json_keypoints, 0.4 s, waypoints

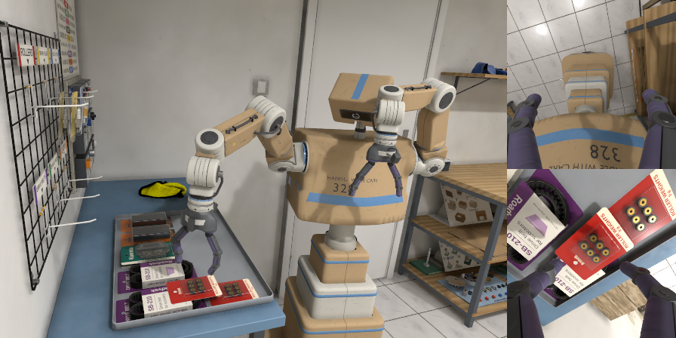R 430 -566 98, 1 -6 -100, 49 87 -5, 74, tips 0 -46 146, 0 45 147. L 281 -42 238, 0 0 -100, 0 -100 0, 126, tips 0 75 146, 0 -74 147. Base. Camera 1189 -555 566, -95 15 -28, 13 99 7
{"right": {"points": [428.2, -558.8, 217.3, 407.0, -607.3, 99.8, 452.8, -525.3, 95.3], "thumb": [0.0, -45.6, 146.5], "index": [0.0, 45.1, 146.9]}, "left": {"points": [281.2, -42.3, 357.7, 281.1, -115.2, 237.6, 281.1, 30.9, 237.8], "thumb": [0.0, 74.6, 146.0], "index": [0.0, -74.1, 146.5]}, "base": [0.0, 0.0, 0.000]}

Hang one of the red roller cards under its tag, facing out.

{"right": {"points": [431.1, -568.9, 189.7, 387.9, -589.2, 69.8, 474.1, -550.5, 69.5], "thumb": [0.0, -45.8, 146.5], "index": [0.0, 45.4, 146.9]}, "left": {"points": [281.1, -42.5, 357.6, 281.0, -115.2, 237.4, 281.1, 30.9, 237.8]}}
